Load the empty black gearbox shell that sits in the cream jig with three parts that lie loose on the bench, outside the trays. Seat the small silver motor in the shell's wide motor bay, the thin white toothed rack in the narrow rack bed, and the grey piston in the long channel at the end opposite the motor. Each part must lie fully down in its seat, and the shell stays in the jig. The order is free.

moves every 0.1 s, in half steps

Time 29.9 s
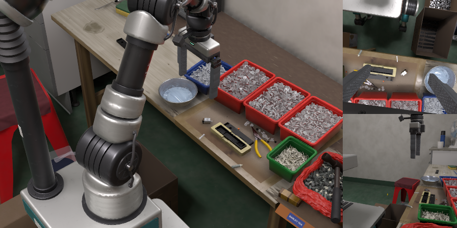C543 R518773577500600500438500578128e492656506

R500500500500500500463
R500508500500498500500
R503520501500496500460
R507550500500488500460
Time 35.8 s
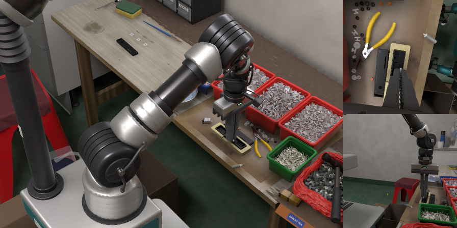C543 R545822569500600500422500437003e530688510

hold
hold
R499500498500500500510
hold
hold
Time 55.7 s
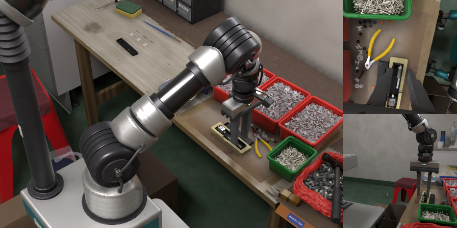C543 R551816563500600500423500437041e532684502

R500412500
R500428500500500500500
R500448500
R500468500
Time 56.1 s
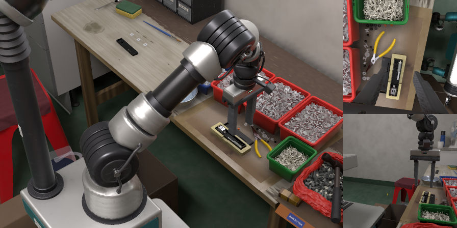C543 R551804563500600500422500437060e529677498

hold
hold
hold
hold
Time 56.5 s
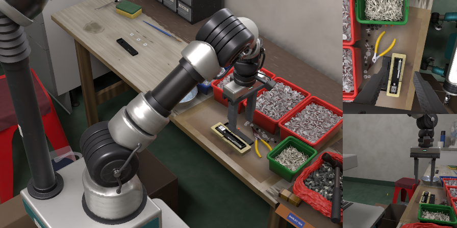C543 R551802563500600500422500437060e528676498

hold
hold
hold
hold
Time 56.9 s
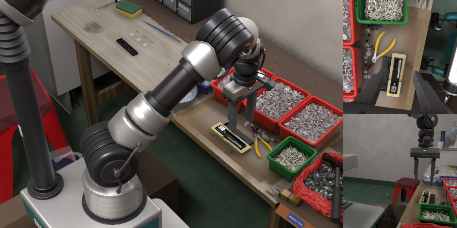C543 R551802563500600500422500437060e528676498

hold
hold
hold
hold
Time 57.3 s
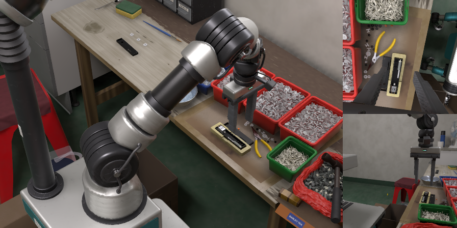C543 R551802563500600500422500437060e528676498

done
